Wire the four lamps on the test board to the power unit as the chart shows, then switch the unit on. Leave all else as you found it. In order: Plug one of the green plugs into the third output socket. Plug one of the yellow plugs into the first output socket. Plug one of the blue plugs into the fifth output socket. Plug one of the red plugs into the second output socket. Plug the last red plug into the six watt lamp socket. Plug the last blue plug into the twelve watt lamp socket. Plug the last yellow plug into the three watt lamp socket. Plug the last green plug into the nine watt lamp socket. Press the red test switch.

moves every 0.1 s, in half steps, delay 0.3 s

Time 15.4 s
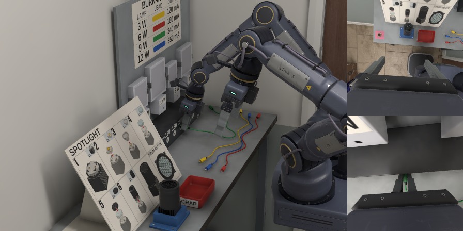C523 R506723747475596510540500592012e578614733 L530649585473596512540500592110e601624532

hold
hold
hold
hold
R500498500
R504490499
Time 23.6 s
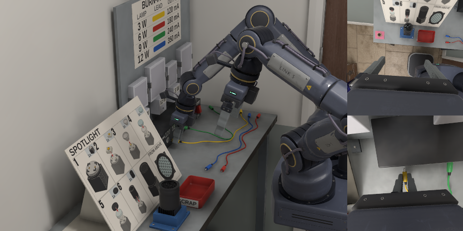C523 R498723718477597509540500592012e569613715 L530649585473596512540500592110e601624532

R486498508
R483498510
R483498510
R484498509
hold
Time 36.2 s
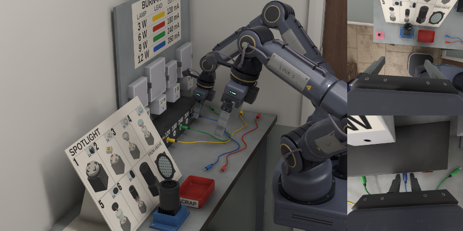C523 R519723775478597510539500592026e589617746 L531649585473596512540500592110e601624532

R558474506501550502500
R573478510500552500500
R582480515500552500500
R592482519500554500500
R594488519500554500500
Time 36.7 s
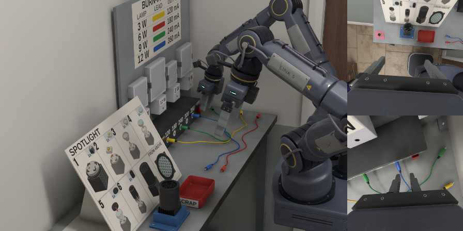C523 R529714775481597517566500575026e594608738 L531649585473596512540500592110e601624532

R598492521500554500500
R597494522500552500500
R593498525500552500500
R589504522500554497500
R581508521500554497500
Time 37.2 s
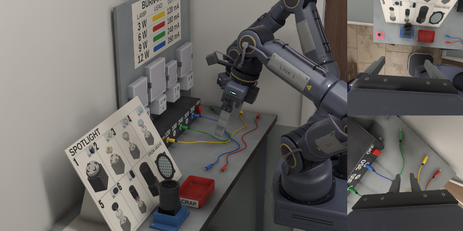C523 R553710780491597524594501533026e604600732 L531649585473596512540500592110e601624532

R567514519500552500500
R554520513500550500500
R540522511502542499500
R523520505502528499500
R512514504500516500500
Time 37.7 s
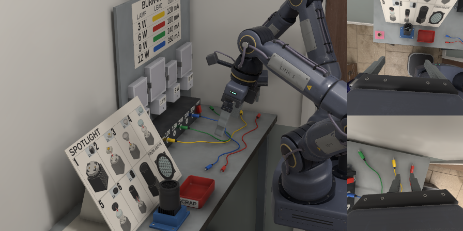C523 R575712786504597525599501484026e607598730 L531649585473596512540500592110e601624532

hold
hold
hold
R500510497
R500524497500498500500
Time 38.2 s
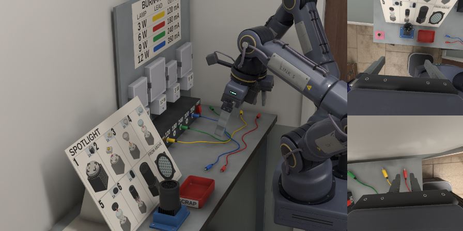C523 R581717788510597524592500460026e603600732 L531649585473596512540500592110e601624532

R499538498
R499546498500496500500
R500544497
R500534497
R502522499
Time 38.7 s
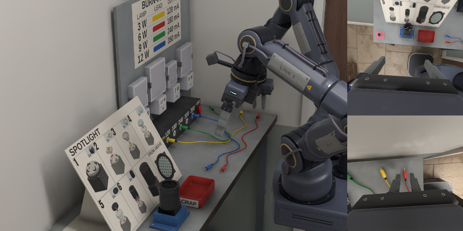C523 R581721788510597524592500461026e600602733 L531649585473596512540500592110e601624532

R502514499
hold
hold
R500498500500500500475
hold
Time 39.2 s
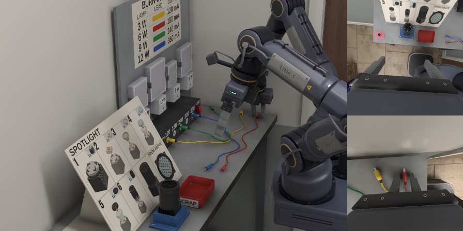C523 R581730787510597524593500463026e594607737 L531649585473596512540500592110e601624532

hold
hold
hold
hold
hold
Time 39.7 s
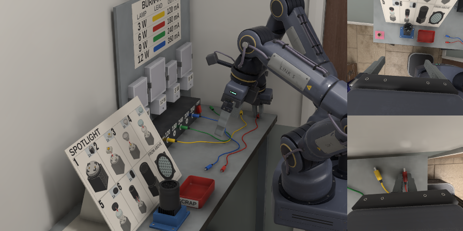C523 R581730787510597524593500463012e594607737 L531649585473596512540500592110e601624532

hold
R502492499
R500482497500496500500
R495470493500484500500
R485460486500472500500
R466458470500460500500
R448462451500450500500
R429470435500446500500
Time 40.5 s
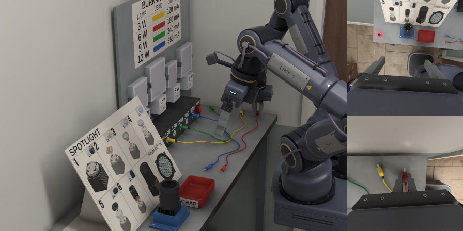C523 R580725786508597525596500471012e597604735 L531649585473596512540500592110e601624532

R417478424499446498500
R407484417499448498500e493492483
R404492416500452500500
R401496416498454501500
R398500415498454501500
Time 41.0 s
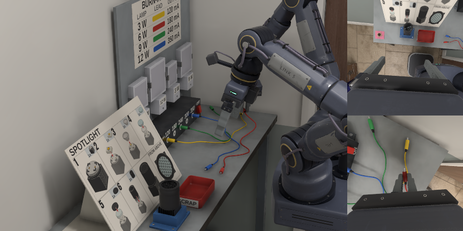C523 R562717770496597526598499518012e602598728 L531649585473596512540500592110e601624532

R402504420498454501500
R398508422498454501500
R396512426498452501500
R398514432500448500500
R405518445498446501500
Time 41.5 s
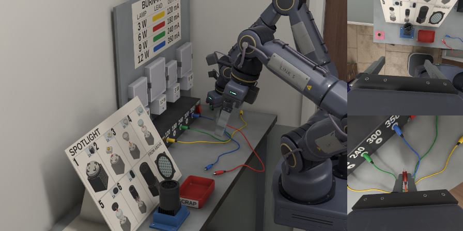C523 R537717749487597522584499555012e593600723 L531649585473596512540500592110e601624532

R415522460498450501500
R441518478500464503500
R463512492500478503500
R484506499500488500500
R498500501500496500500
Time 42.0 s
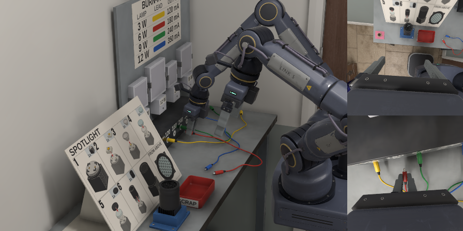C523 R511722732479597512549499587012e578609725 L531649585473596512540500592110e601624532

R501498502
hold
hold
R500498503
R496496505501502502500
R492496506
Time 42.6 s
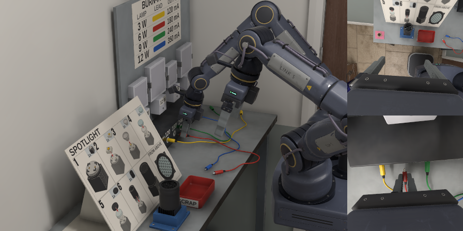C523 R505723731477597510539500592012e575613726 L531649585473596512540500592110e601624532

R489498505
R490498507
R489498508
R487498506498500501500
R485498510
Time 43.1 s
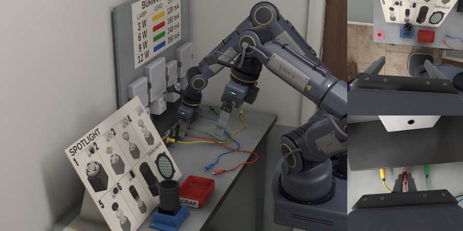C523 R503723732477597511540499592012e574613726 L531649585473596512540500592110e601624532

R483498510
R483498510
R484498512
hold
R498498504
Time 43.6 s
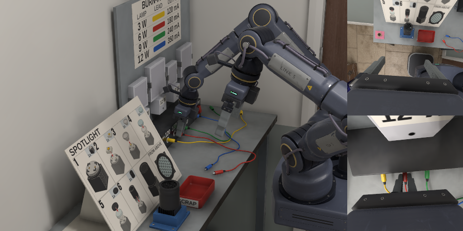C523 R501723733478597509540500592012e573616728 L531649585473595512540500592110e601624532

R506498501
R507498500
hold
hold
R506498501500500500514
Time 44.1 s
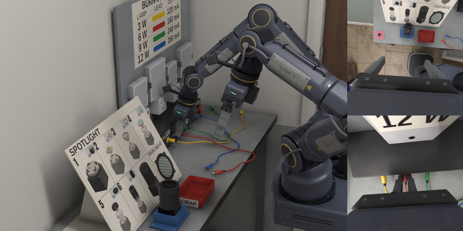C523 R500723734477597510540500592012e573615728 L530649585473596512540500592110e601624532

hold
hold
hold
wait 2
R502498499
R505490497
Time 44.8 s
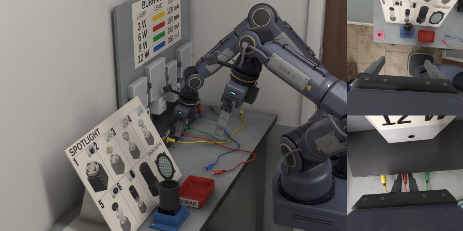C523 R500723734476597510540500592025e573615727 L531649585473596512540500592110e601624532

R510480493500498500500
R522468482500492500500
R532458465500484500500
R543458440500476500500
R551464417500470500500
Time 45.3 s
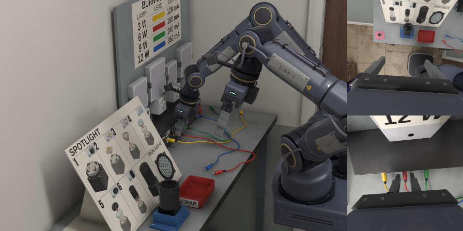C523 R501721733476597510539500592026e575613727 L531649585473596512540500592110e601624532

R555474405500470500500
R554482400500474500500
R552488397500476500500
R553492394500476500500e516482471
R549498397499476498500
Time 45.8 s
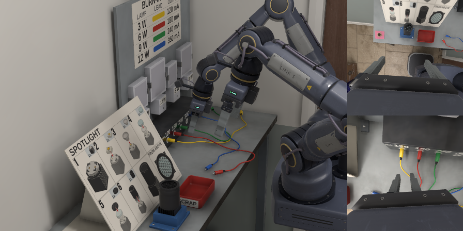C523 R513712715475597505518500598026e586603723 L531649585473596512540500592110e601624532

R549506397499474498500
R547516403500470500500
R542524414500470500500
R530526439499476498500
R518522463499484498500
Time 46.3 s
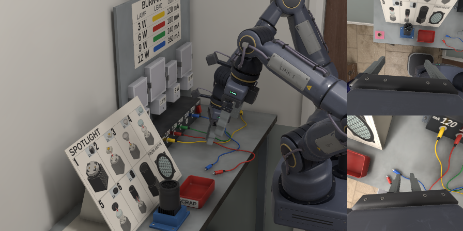C523 R525710690474597499497500600026e590598714 L531649585473596512540500592110e601624532

R508512484498492501500
hold
hold
hold
hold
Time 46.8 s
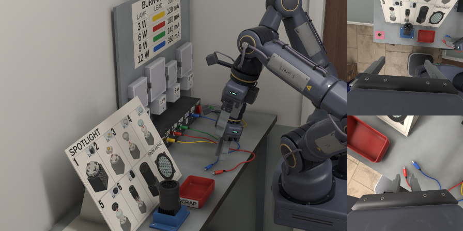C523 R533716672475597494475500597026e586598707 L531649585473596512540500592110e601624532

hold
hold
R502500503
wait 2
R501498502
hold
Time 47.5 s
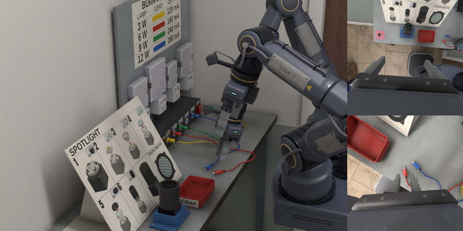C523 R534716672475597494475500597026e586598707 L531649585473596512540499592110e601624532

R500504500500498500500
R500516500500494500500
R500532500500490500500
R500544500500488500500
R500544500500488500500
R500538500500492500500
R500530500500496500500
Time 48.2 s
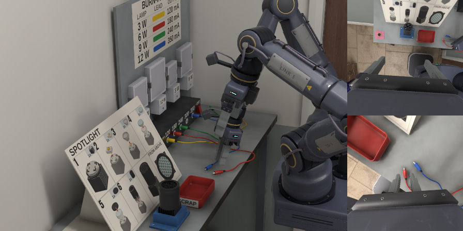C523 R533722672476597492470500595026e582600706 L531649585473596512540500592110e601624532

R502518499
R503508500
hold
hold
R501498502500500500474
